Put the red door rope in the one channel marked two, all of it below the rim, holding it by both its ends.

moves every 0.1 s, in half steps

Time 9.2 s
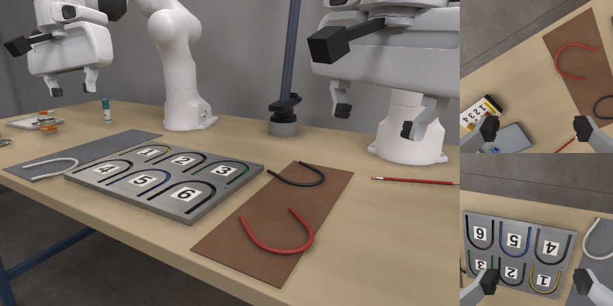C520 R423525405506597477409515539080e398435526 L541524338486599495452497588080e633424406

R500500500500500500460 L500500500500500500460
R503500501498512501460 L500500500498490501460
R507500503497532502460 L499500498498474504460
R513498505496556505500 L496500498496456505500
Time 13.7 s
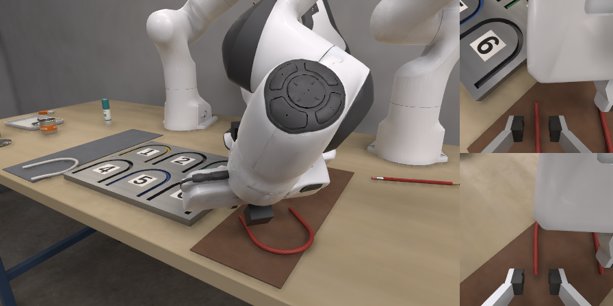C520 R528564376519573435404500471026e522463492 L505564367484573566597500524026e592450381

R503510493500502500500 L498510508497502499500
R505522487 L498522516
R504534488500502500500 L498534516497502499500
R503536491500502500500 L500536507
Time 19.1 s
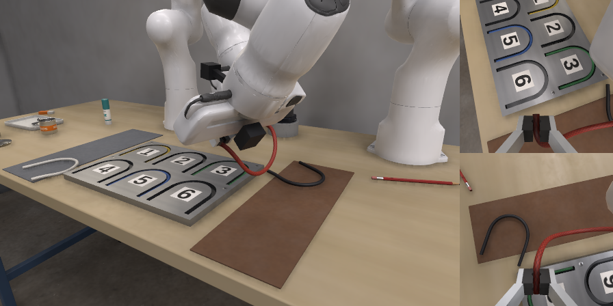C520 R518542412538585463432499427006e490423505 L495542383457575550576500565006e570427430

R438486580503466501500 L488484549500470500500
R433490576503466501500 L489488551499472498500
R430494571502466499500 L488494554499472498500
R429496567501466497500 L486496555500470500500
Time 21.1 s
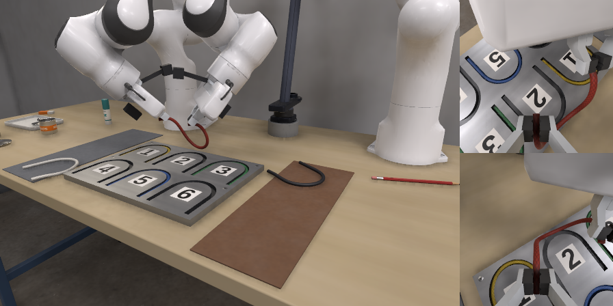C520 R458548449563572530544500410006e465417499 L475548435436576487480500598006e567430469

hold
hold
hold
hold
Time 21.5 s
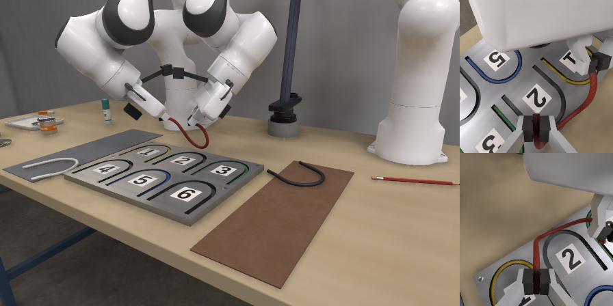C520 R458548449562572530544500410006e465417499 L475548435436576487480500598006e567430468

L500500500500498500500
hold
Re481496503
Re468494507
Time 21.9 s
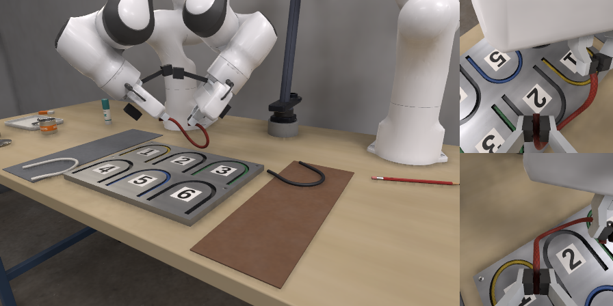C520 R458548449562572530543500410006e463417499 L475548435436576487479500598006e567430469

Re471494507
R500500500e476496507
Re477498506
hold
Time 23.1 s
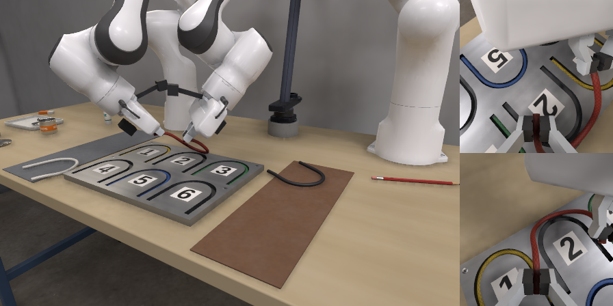C520 R455557444562572531544500410006e464423488 L472557430436576487479500598006e561437473

R486536476 L487534473
R489536476 L490536478
R491534480 L490534482
R492530484 L493530483
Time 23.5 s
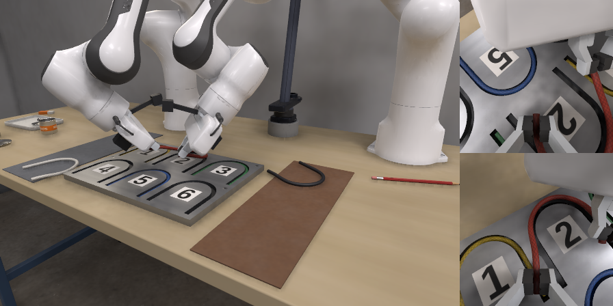C520 R452565439562572531544500410006e466430478 L470565425436576487479500598006e555444472

R495528489 L494526487
R499524491 L499522491
R508516490 L504516495
R514508488 L508508497
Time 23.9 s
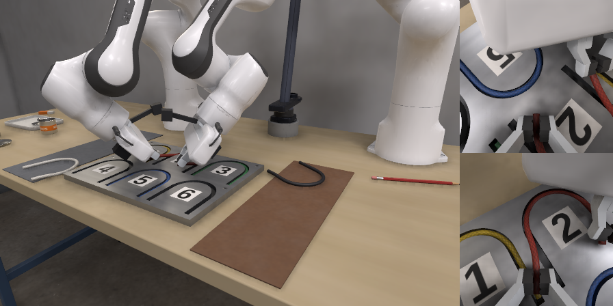C520 R453570437562572530544500410006e467435473 L469569423436575487479500598006e552447473

R515502490 L511504498
R512502492 L508502497
R507502496
hold
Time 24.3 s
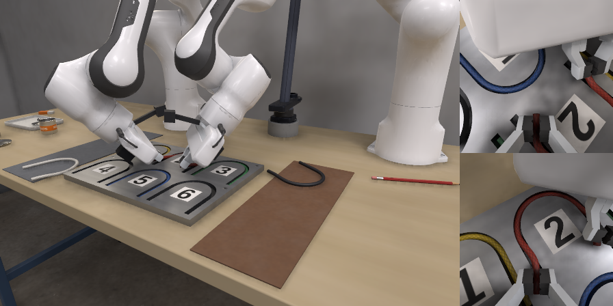C520 R455570435562572530544500410006e468435473 L471570423436576487479500598006e552447473

L500500500
hold
R500500500500500500520 L500500500500500500520
hold
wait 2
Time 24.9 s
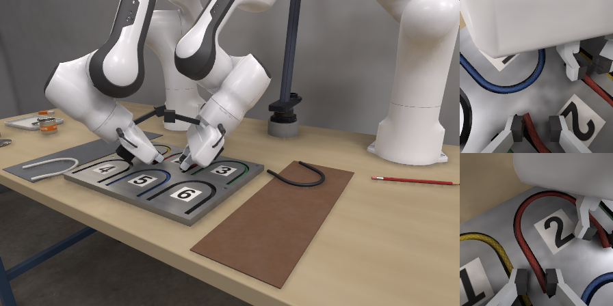C520 R455570435562572530544500410026e468435473 L471570423436576487479500598026e552447473

hold
hold
L502500499
R502500492 L502500489
R502500482 L503500479
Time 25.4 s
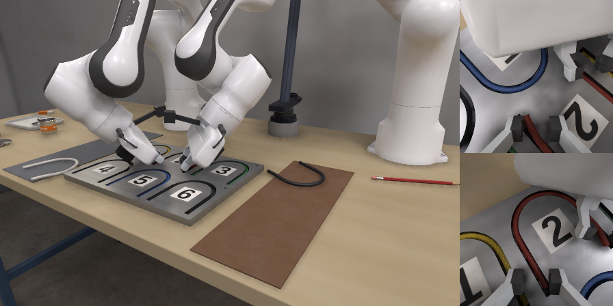C520 R455570434562572530544500410026e468435473 L471570421436576486479500598026e552447472

R502500477 L503502472
R503502479 L503502472
R502500482 L503502476
R501498487500500500514 L503498483500500500514
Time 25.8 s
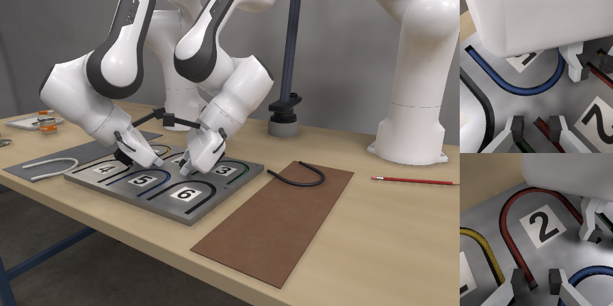C520 R456570430562572530544500410026e468437471 L472570416436576487479500598026e551447469

R498484489 L504484492
R493466493 L508464497
R478442488e491472526 L524442503
R463428484 L540428509
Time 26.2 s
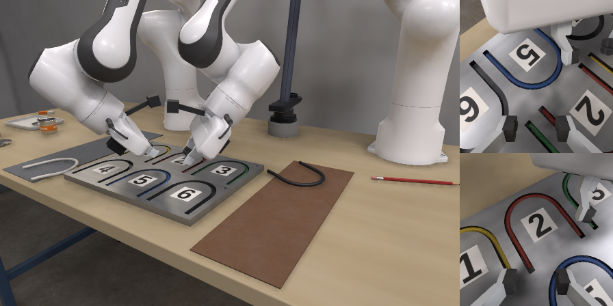C520 R453563428562572530544500410040e467433474 L475563415436575487479500598040e556440467

R461432481 L541432511e556440494
R468448485 L534450508e547456495
R484474494 L519474507e524476493
R494492499
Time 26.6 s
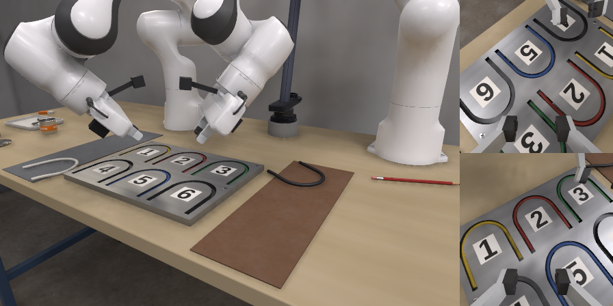C520 R446551425562572530543500410040e463429479 L482551417436575487479500598040e566430465

hold
hold
hold
hold
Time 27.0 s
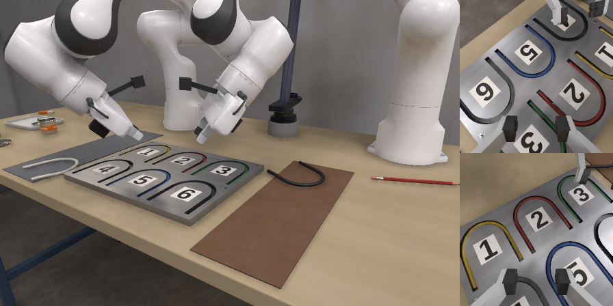C520 R447551425562572530544500410040e463429479 L482552417436576487479500598040e566430465

hold
hold
hold
hold
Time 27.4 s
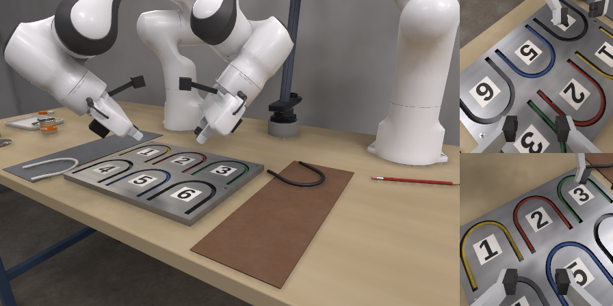C520 R447551425562572530544500410040e463429479 L482552417436576487479500598040e566430465

done
